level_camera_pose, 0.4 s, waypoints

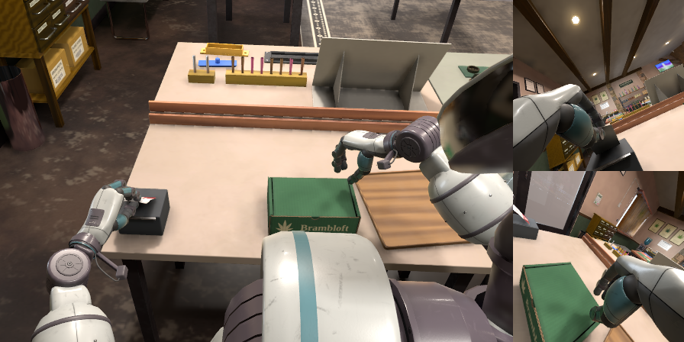R 259 743 881, -14 98 15, -56 -20 80, 25, tips 21 35 154, 30 81 155, 6 81 155. L -287 761 771, 23 56 79, -1 82 -58, 0, tips 22 -51 152, 30 -67 154, 6 -68 154. Base. Camera 1686, 2 65 76, 100 -3 0
R565686470486598515444480580025t500500500i500500500m500500500 L428690443523556579499582442000t500500500i500500500m500500500 B500500500

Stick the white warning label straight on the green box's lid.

R566686471485598513435480573025 L436678448523557579499581442000t501493498i500506498m500503499
